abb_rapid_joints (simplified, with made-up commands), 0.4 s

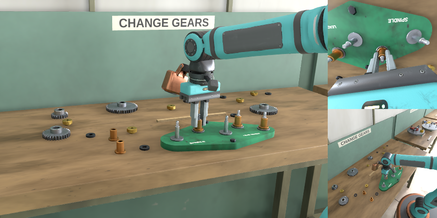R joints -7 -17 119 0 78 7, 479 50 47, 0 0 -100, 0 100 0, 19. Base. Camera -344 660 408, 82 -49 -30, -51 -86 2
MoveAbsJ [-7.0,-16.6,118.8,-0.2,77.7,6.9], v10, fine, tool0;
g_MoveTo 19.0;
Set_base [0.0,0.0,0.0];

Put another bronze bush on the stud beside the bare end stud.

g_MoveTo 40.0;
Set_base [0.1,0.1,0.0];
